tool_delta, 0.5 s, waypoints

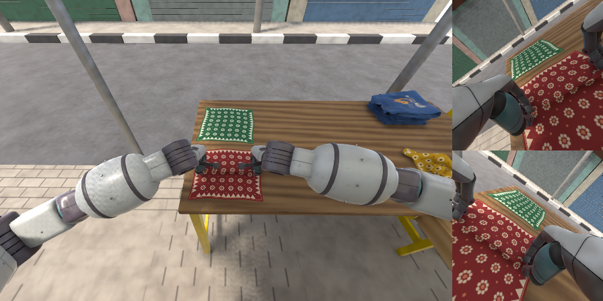R 123 597 424, 0 100 0, 0 0 100, 5, tips 22 48 151, 29 71 153, 6 75 153. L -104 597 429, 0 100 1, -1 1 -100, 3, tips 22 -48 150, 30 -70 152, 6 -75 152. Base. Head 0 48. Camera 1415, 0 74 67, 100 0 0

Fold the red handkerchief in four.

R500499503501500500495t501509497i500494499m500496500 L500501503499500500497t500498500i500501500m500502501 B500500500 E499500
